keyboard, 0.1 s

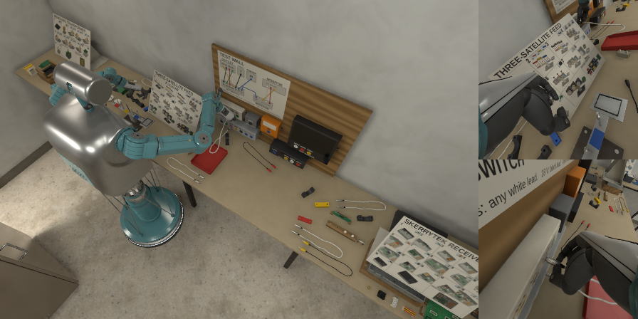R -52 1258 1106, 5 88 46, 78 25 -57, 0, tips 16 36 106, 19 56 108, 7 44 63. L -607 1239 1221, 11 97 -24, -91 0 -41, 10, tips 17 -29 107, 18 -65 107, 6 -43 74. Base. Camera 1418, 0 84 54, 100 -1 0

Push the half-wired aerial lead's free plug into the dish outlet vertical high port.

-
